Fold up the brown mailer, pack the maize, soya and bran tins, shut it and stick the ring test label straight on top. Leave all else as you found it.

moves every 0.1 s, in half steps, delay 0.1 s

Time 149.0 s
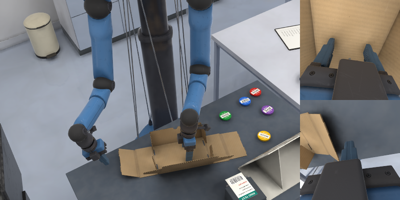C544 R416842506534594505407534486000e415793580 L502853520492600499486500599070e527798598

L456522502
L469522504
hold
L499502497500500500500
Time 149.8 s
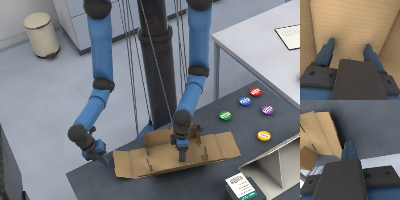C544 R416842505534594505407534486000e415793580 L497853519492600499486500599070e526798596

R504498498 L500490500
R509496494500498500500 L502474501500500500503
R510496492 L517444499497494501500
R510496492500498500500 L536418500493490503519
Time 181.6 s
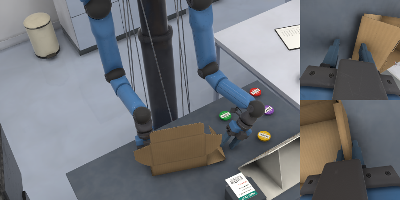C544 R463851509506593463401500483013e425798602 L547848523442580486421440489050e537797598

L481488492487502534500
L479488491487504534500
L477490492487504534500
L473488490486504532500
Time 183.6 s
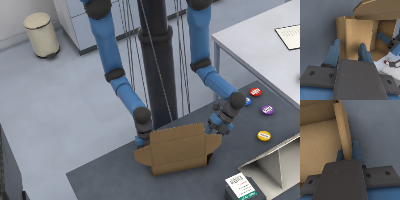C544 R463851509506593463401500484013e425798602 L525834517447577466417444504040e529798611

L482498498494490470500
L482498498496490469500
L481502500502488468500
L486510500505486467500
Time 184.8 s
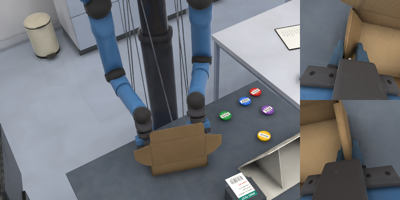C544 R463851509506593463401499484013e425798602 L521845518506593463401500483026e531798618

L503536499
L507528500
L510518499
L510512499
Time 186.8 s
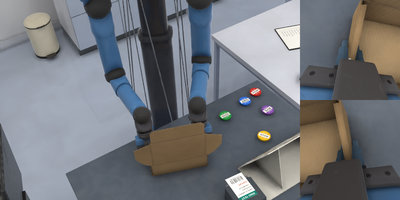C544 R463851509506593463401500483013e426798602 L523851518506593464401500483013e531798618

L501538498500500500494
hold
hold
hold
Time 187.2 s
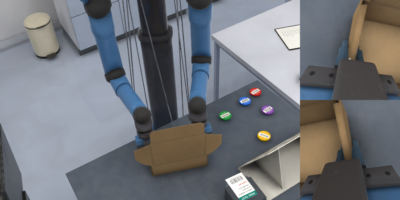C544 R463851509506593463401500483013e426798602 L523851518506593464401500483013e531798618

hold
hold
L499538497499500502508
hold
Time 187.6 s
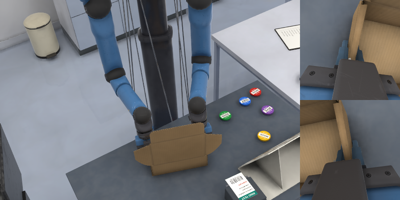C544 R463851509506593463401500483013e426798602 L523852518506593465402500483014e531798617

L499534497497500501508
hold
hold
R501512498500498500513 L502518497497502501512
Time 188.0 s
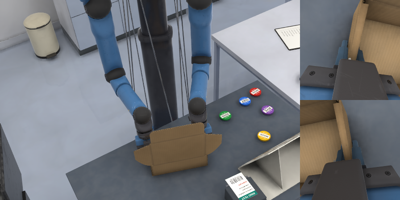C544 R463851509506593463401500483013e426798602 L523852519506594465402500483014e531798617

R503510495500500500500 L502506497
R503504495 L502498497
R503490495 L502488497
R502458497 L502458497
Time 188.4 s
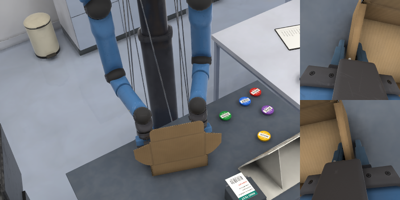C544 R464851508506593464401500484026e426798602 L523851518506593465401500483026e531798618

R500426500 L501424498
R499408502 L500408500
R497412501 L502412501
R489448498 L513448502
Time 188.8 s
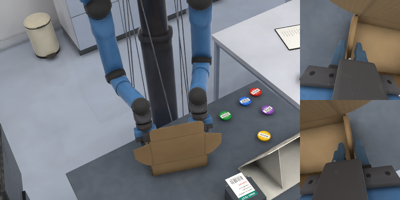C544 R464833509506593463401500483026e426798600 L523833518506593464401500483026e531798616

R480488494 L522490503
R483510496 L516512501
R496516499 L504516501
R499518502 L499518502
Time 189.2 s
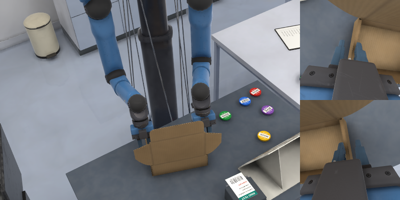C544 R461832508506593464401500483026e426798600 L526833519506593464401500483026e530798617

R500518500 L499520502
R500524500 L500526500
R500530500 L502532501
R497530501 L502534501
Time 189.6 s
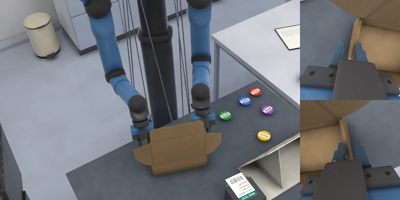C544 R461833508507592462401501483026e426798600 L526833519505592462401498483026e530798618

R497530501
hold
hold
R497514501 L502518501
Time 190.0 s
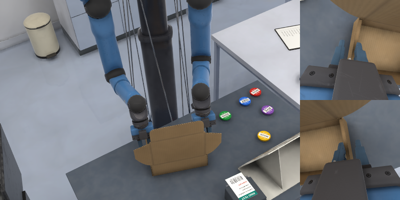C544 R461833508507592462401501483026e426798601 L526833519505592461401498483026e530798618

R499498502505500503514 L501500503507500497514
R498472511 L499476509
R496450517 L496454517
R497462515 L497460515
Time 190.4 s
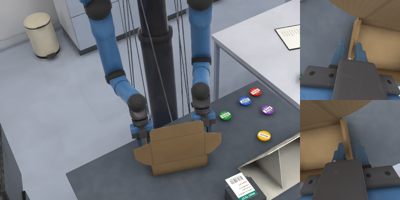C544 R461828509506593464401500484037e426798600 L526828520505593464401499483036e530798617

R500486507
L500500500
hold
hold
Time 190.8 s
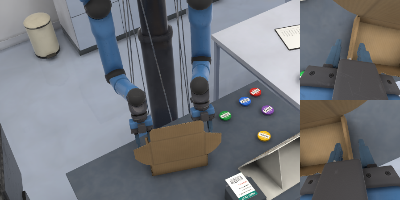C544 R461826510506593464401500483040e426798600 L526826521506593464401500483040e530798617

hold
hold
hold
hold
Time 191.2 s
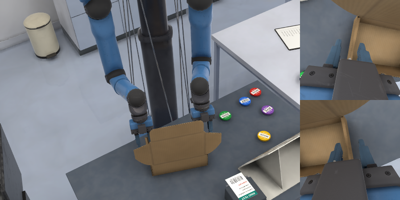C544 R461826510506593464401500483040e426798600 L526826521506593464401500483040e530798617

hold
R499500502 L502500501
hold
hold
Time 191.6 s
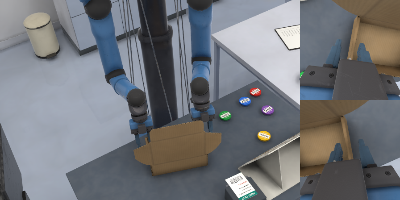C544 R460826510506593464401500483040e426798600 L526826521506593464401500483040e530798617

hold
R500496500 L500496500
R500484500e500484500 L500484500e499484502
R500474500e500470500 L500472500e501470503
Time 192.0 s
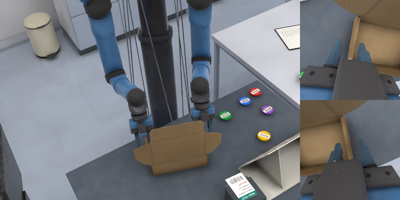C544 R460823510506593464401500483040e426797600 L526823521506593464401500483040e530797617

R500474500e500470500 L500474500e501468503
R501486503e500484500 L499486502e501484503
hold
R500500500
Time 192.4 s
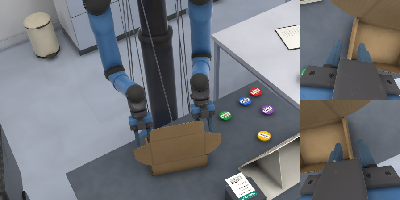C544 R460820511506593464401500483040e426793601 L526821522506593464401500483040e530793618

hold
hold
hold
B497498500
B491493500
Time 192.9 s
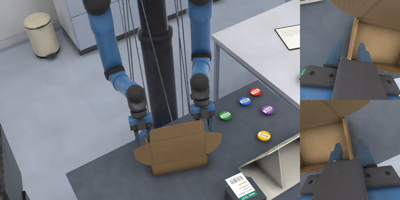C544 R460820511506593464401500483040e426793601 L526821521506593464401500483040e530793618

B483486500
L497496505 B475480499
B468475499
B464471500
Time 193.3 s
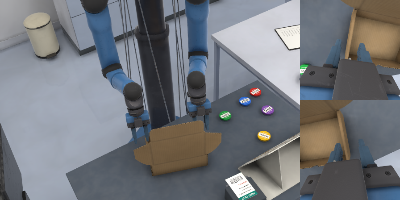C544 R454821519506593464401500484040e417793611 L519821529505593464401499483040e522793628

B461469500
B461469499
B461470499
B464471500
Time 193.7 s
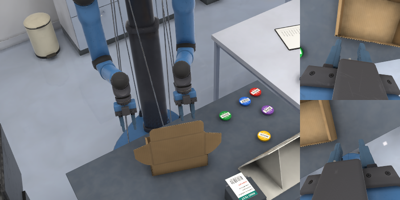C544 R440820537506593463401500484040e404793629 L505821547506593464401500484040e508793645

B468475500
B474479499
B481485499
B489491500
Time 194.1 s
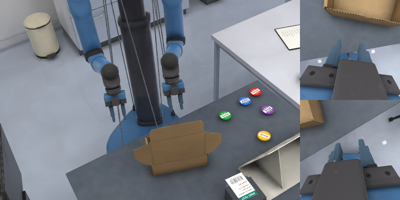C544 R429820551506593463401500484040e394793641 L494820561506593464401500484040e499793657

hold
hold
hold
hold
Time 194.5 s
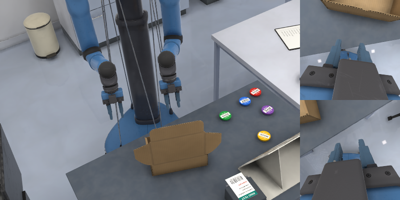C544 R428821551506593464401500484040e394793642 L493821562506593464401500484040e498793658

hold
L544506488501488498507
L592514472504476498514
L611518466506474499500
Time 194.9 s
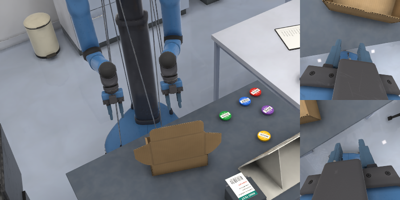C544 R428820552506593463401500484040e394793642 L500822560508593465403500478040e497793655

L611518466504474501520
L610518467504474501500
L608516471504474498507
L607514472504474498500
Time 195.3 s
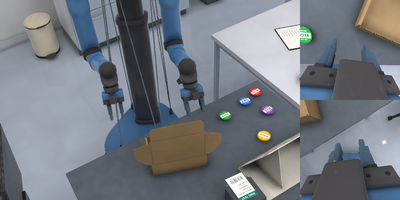C544 R428821551506593464401500484040e394793642 L525826553514595471409501459066e499793643

L609514473503474499507
L611514473502476501500
L611514473502476501504
L610514472503476499500
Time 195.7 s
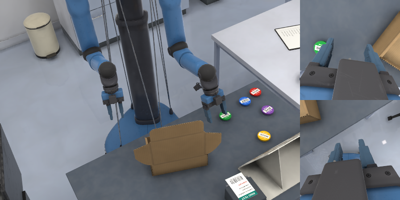C544 R428820552506593464401500484040e394793642 L548829547518595476418501443078e507791631

L609512473502476501500
L609510476500476500500
L609510476500478500500
L609510476499478502500
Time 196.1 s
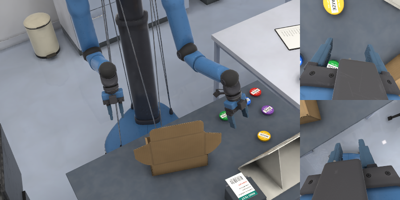C544 R428820552506593464401500484040e394793642 L573833542521596481430501429078e519785618

L604508477499478502500
L564504487
L521500497500496500500
hold
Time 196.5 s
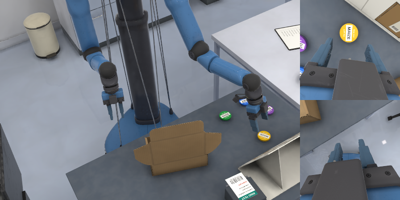C544 R428821551506593464401500484040e394793642 L590835539521596483438500421078e528779611

hold
hold
hold
L508532496
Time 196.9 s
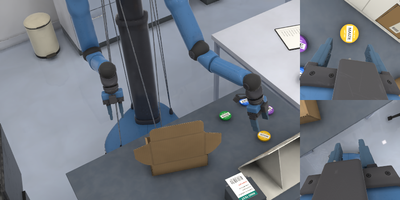C544 R428820552506593464401500484040e394793642 L590834539522596483439500421078e528779611

L513562494
L512564496
L511552495
L512542493
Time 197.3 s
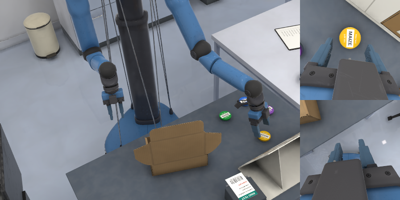C544 R428820552506593464401500484040e394793642 L592846538521596483439500421078e530777609

L509536494
L505522496
hold
hold
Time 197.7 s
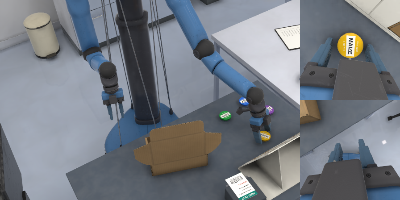C544 R428820552506593464401500484040e394793642 L594853537522596483439500421078e533774606

L499498502498500499470
hold
L500498500500500500500
hold
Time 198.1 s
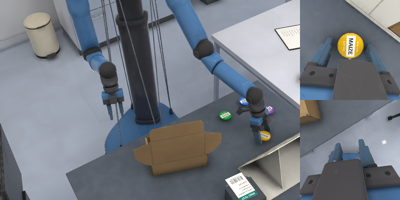C544 R428820552506593464401500484040e394793642 L594852537522596483439500421077e532775607

hold
hold
L499496502
L499466502
